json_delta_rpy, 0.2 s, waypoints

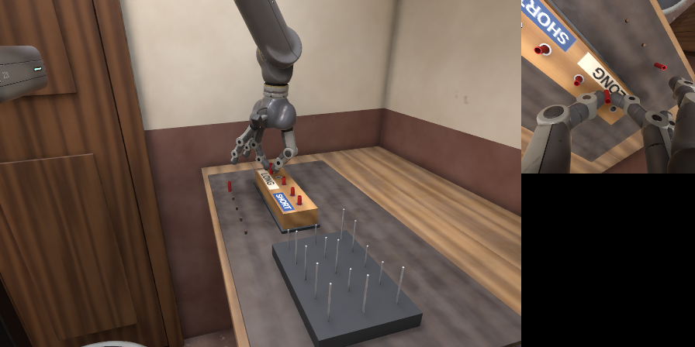R 621 135 101, -7 6 -100, -69 72 9, 4, tips 0 -16 175, 30 96 176, 0 12 178, -30 96 175. Camera 399 -584 397, 24 89 -40, 96 -27 -3

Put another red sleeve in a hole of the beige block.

{"arm": {"position": {"x": 19.4, "y": -0.7, "z": -4.2}, "rotation": {"roll": 0.0, "pitch": -0.3, "yaw": -0.1}, "grip": 0.00, "thumb": {"thumb_x": 0.0, "thumb_y": 6.6, "thumb_z": -2.6}, "index": {"index_x": 0.0, "index_y": -0.5, "index_z": 0.2}, "middle": {"middle_x": 0.0, "middle_y": -9.8, "middle_z": -4.3}, "ring": {"ring_x": 0.0, "ring_y": -1.8, "ring_z": 0.6}}}
